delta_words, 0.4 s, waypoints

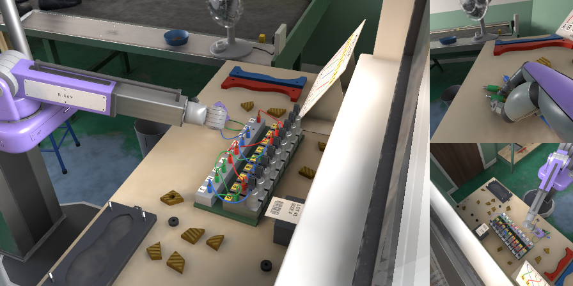R -73 952 1401, -50 70 50, 65 -8 76, 0, tips 20 38 121, 16 61 122, 7 32 71, -8 28 65, -17 31 57. Base. Camera 962, -3 61 79, 100 4 0

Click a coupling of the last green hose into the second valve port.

R left 1 up 12 tipaway 0t497510497i502487497m500501498r500501498l501500501 B500500500
